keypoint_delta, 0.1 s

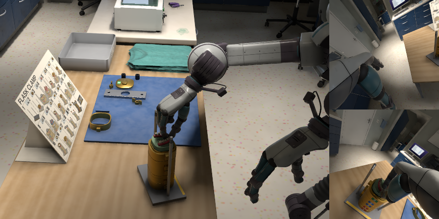R 47 805 1104, -9 99 -4, -90 -10 -43, 0, tips 22 47 153, 24 72 154, 9 56 79. L 302 697 757, -1 100 0, 91 1 41, 119, tips 22 14 152, 30 -130 154, 6 -130 154. Base. Camera 1019, 2 54 84, 100 -4 0

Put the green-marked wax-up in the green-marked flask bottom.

R500505500500500500500500500t501512496i502488496m500500500 L500500500 B500500500
